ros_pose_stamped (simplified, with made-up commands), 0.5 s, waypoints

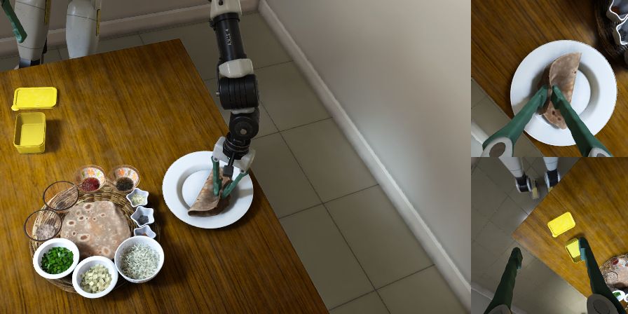R 353 32 247, 0 0 -100, 0 100 0, 124. L 555 714 46, 23 -7 -97, -22 -98 2, 2. Camera 1305 737 1202, -60 -1 -80, -19 97 13
right_pose: {position: {x: 0.3532, y: 0.0324, z: 0.2469}, orientation: {x: 0.000, y: -1.000, z: -0.001, w: 0.001}}
right_gripper: {position: 0.1240}
left_pose: {position: {x: 0.5547, y: 0.7138, z: 0.0456}, orientation: {x: 0.987, y: -0.107, z: 0.119, w: 0.022}}
left_gripper: {position: 0.0017}

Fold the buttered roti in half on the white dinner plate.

right_pose: {position: {x: 0.3530, y: 0.0329, z: 0.2466}, orientation: {x: 0.000, y: -1.000, z: 0.000, w: 0.000}}
left_pose: {position: {x: 0.5581, y: 0.7269, z: 0.0272}, orientation: {x: 0.987, y: -0.106, z: 0.120, w: 0.019}}
left_gripper: {position: 0.0012}
